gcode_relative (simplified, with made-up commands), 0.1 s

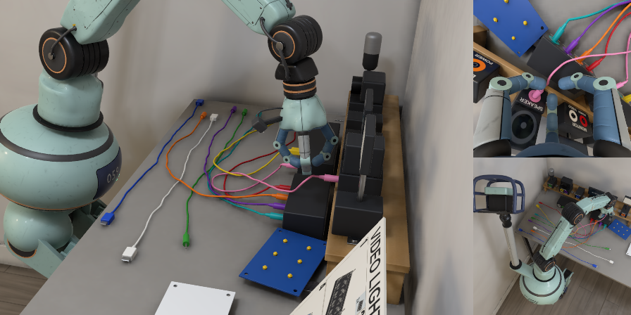R 536 -207 128, 17 -2 -98, -11 99 -4, 23, tips 0 -19 133, 17 10 133, -17 10 133. Base. Camera 602 -1222 652, -18 88 -45, 98 22 3

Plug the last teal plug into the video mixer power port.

G91 G1 X-8.7 Y14.9 Z3.9 A-0.1 B0.4 C2.5 S22.7
